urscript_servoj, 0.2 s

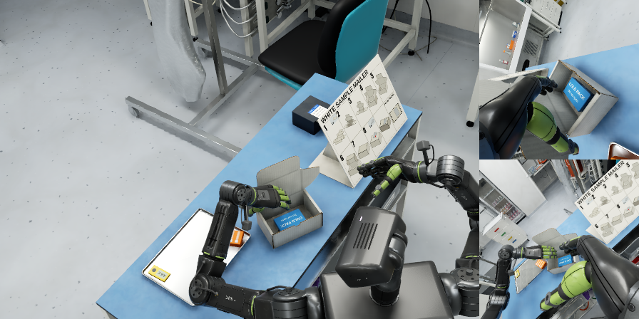R joints 66 32 -18 128 -98 91 -77, 375 -41 365, -17 89 -42, 97 8 -21, 96, tips 15 -12 123, 21 106 124, 4 106 125, -13 107 122, -28 104 102. L joints 45 47 -22 102 83 -86 -56, 503 241 119, 33 2 -94, -11 99 -1, 96, tips 15 16 120, 21 -111 121, 4 -111 123, -13 -111 119, -28 -109 99. Torso joints 362. Base. Camera -628 259 1593, 68 3 -73, -7 -99 -11
servoj([1.1460, 0.5545, -0.3131, 2.2290, -1.7041, 1.5804, -1.3500]) # right
rq_move(0) # right
set_thumb([0.015, -0.012, 0.123]) # right
set_index([0.021, 0.106, 0.124]) # right
set_middle([0.004, 0.106, 0.125]) # right
set_ring([-0.013, 0.107, 0.122]) # right
set_little([-0.028, 0.104, 0.102]) # right
servoj([0.7866, 0.8172, -0.3918, 1.7720, 1.4542, -1.5014, -0.9749]) # left
rq_move(0) # left
set_thumb([0.015, 0.016, 0.120]) # left
set_index([0.021, -0.111, 0.121]) # left
set_middle([0.004, -0.111, 0.123]) # left
set_ring([-0.013, -0.111, 0.119]) # left
set_little([-0.028, -0.109, 0.099]) # left
set_torso([0.362])
set_base([0.000, 0.000, 0.0000])

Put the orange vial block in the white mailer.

servoj([1.1453, 0.5545, -0.3137, 2.2273, -1.7047, 1.5800, -1.3518]) # right
servoj([0.7357, 0.9109, -0.3124, 1.6586, 1.6269, -1.5674, -1.3071]) # left
set_index([0.021, -0.111, 0.122]) # left
set_middle([0.004, -0.112, 0.122]) # left
set_ring([-0.013, -0.110, 0.119]) # left
set_little([-0.028, -0.109, 0.100]) # left
set_base([0.000, 0.000, -0.0001])
